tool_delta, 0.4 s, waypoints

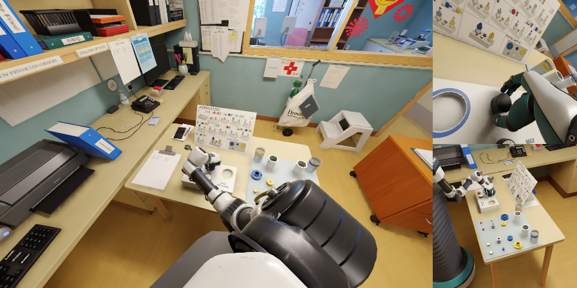R -29 707 518, 0 100 -1, 66 1 75, 47, tips 15 16 125, 24 78 126, 6 78 125, -10 40 63, -22 39 56. Base. Head -43 45. Camera 1561, 0 71 70, 100 0 0

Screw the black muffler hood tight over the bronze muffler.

R499500500500501401499t500501500i500500500m500499500r500500503l500500503 B500500500
